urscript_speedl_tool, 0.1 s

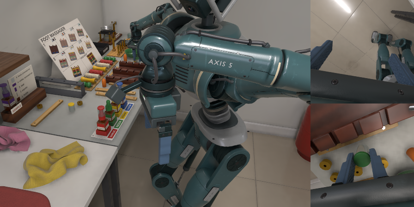R -108 704 1643, 1 100 0, -92 1 39, 29. L 5 380 458, 0 100 0, -25 0 97, 110. Base. Camera 753, 0 53 85, 100 -1 0

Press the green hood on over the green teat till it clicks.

speedl(in_tool([-0.003, -0.003, -0.217, 0.00, 0.00, 0.00]), a=5) # right
rq_move(202) # right
speedl(in_tool([0.000, 0.000, 0.000, 0.00, 0.00, 0.00]), a=5) # left
rq_move(0) # left
set_base([0.000, 0.000, 0.00])
